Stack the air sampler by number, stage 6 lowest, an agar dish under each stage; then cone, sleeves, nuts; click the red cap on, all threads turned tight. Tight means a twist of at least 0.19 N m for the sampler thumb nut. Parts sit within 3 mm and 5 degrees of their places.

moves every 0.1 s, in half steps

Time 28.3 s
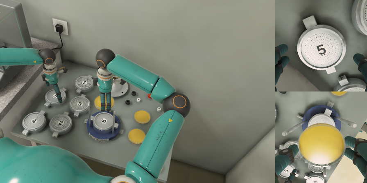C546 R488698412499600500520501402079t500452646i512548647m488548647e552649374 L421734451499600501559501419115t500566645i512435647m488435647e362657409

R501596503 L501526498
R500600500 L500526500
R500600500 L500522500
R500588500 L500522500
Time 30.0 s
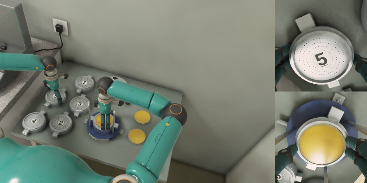C546 R488731412499600501520501402084t500449646i512550647m488551647e555665376 L421744451500600501558501419100t500560645i512443647m488443647e363661410

Rt500494500i500508500m500507500 Lt500469501i500522501m500522501
R500500500t500495500m500507500 Lt500465499i500525500m500525500
Ri500503500m500504500 Lt500464497i500529499m500530499
Rm500501500 Lt500464496
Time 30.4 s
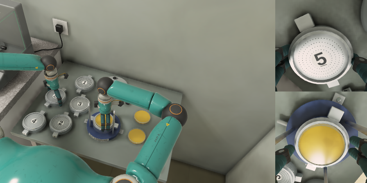C546 R488731412499600501520501402096t500444646i512557647m488557647e555666376 L421743451500600501558501419096t500557646i512444647m488444647e363661410

R500496500i500499500m500499500 L500500500i500530499
R500486500 L500490500
R500470500 L500476500
R500442500 L500450500500500500500
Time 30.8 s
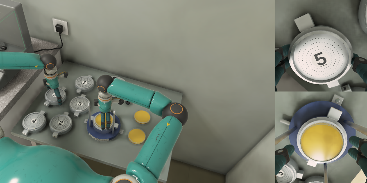C546 R488727412499600501520501402096t500443646i512556647m488556647e555664376 L421740451500600501559501419096t500557646i512444647m488444647e362660410

R500416500 L503428499
R500400500e495444491 L506412496500496500500
R500394500 L509406495500492500500
R500392500 L514402493498488499500e506460492
